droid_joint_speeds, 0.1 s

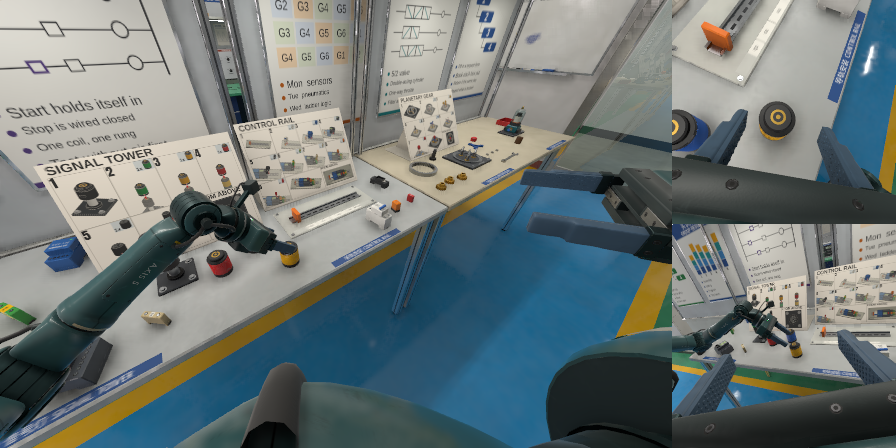R joints -44 47 80 140 -45 60 -32, 285 -294 343, 65 74 -15, 75 -66 -4, 110. L joints 49 29 -48 103 -123 73 0, 529 44 104, 38 -52 -76, -81 -59 0, 76. Torso joints 351. Base. Camera 112 -17 489, 75 -15 -64, -19 -98 0

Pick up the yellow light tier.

[0.00, -0.01, 0.00, 0.00, 0.00, 0.01, 0.00, 0.00, -0.11, -0.13, -0.12, -0.31, -0.13, -0.27, -0.16, 0.34, 0.000, 0.000, 0.000, 0.00]
